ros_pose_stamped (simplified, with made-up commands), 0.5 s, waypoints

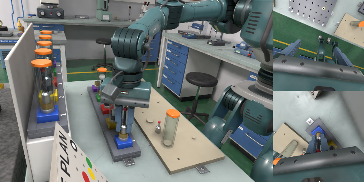R 595 -46 924, 0 0 -100, 80 -60 0, 15. L 370 251 1159, 0 0 -100, 0 -100 0, 110. Base. Camera 794 304 1213, -49 -76 -42, -86 51 8
right_pose: {position: {x: 0.5954, y: -0.0455, z: 0.9243}, orientation: {x: -0.894, y: -0.448, z: 0.000, w: 0.002}}
right_gripper: {position: 0.0146}
left_pose: {position: {x: 0.3701, y: 0.2505, z: 1.1591}, orientation: {x: 1.000, y: 0.000, z: 0.000, w: 0.000}}
left_gripper: {position: 0.1100}
base: {forward: 0.0000, left: 0.0000, turn_left: 0.000}

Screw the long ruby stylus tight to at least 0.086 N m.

right_pose: {position: {x: 0.5953, y: -0.0455, z: 0.9230}, orientation: {x: -0.559, y: -0.829, z: 0.001, w: 0.001}}
right_gripper: {position: 0.0246}
left_pose: {position: {x: 0.3705, y: 0.2505, z: 1.1589}, orientation: {x: 1.000, y: 0.000, z: 0.002, w: -0.001}}
base: {forward: -0.0004, left: 0.0000, turn_left: 0.000}
